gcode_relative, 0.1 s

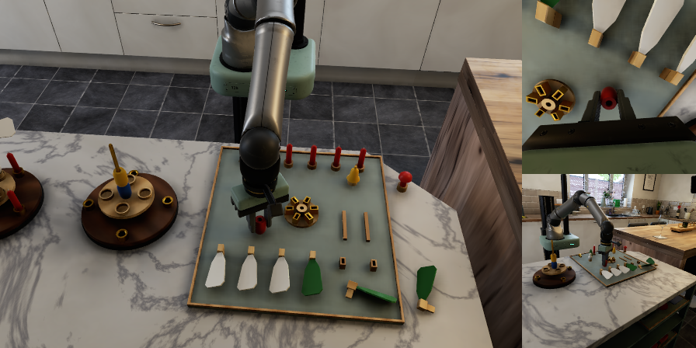R 682 106 899, 0 0 -100, 50 -87 0, 27. Base. Camera 1302 162 1699, -69 -6 -72, -9 100 0

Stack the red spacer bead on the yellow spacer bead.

G91 G1 X-1.0 Y-11.3 Z12.5 A0.0 B0.0 C-2.0 S0.7
